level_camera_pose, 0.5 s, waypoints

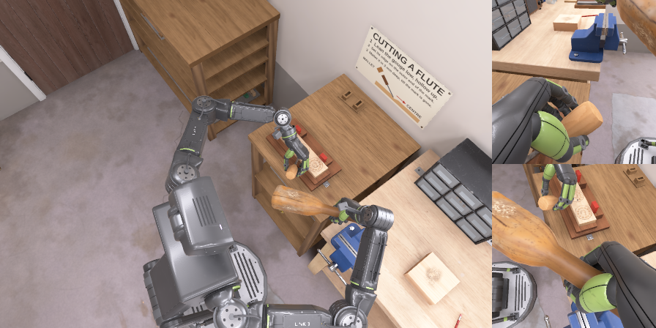R 272 1192 335, -41 88 -25, 10 32 94, 0, tips 17 48 120, 21 54 124, 6 43 120, -11 43 119, -27 49 109. L 156 1299 565, -22 83 -51, -90 2 43, 32, tips 15 -22 124, 22 -70 125, 4 -69 125, -12 -64 122, -27 -66 109. Base. Camera 2278, -2 91 42, 100 2 0
R568798334459588475510532594000t500500500i500500500m500500500r500500500l500500500 L539825391478583449410502543032t500500500i500500500m500500500r500500500l500500500 B500500500

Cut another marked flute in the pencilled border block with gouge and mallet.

R568798334457587476510531595000t501531481i497468481m499497498 L539825392478583449410502543017t504463486i499520494m500509497r500505498
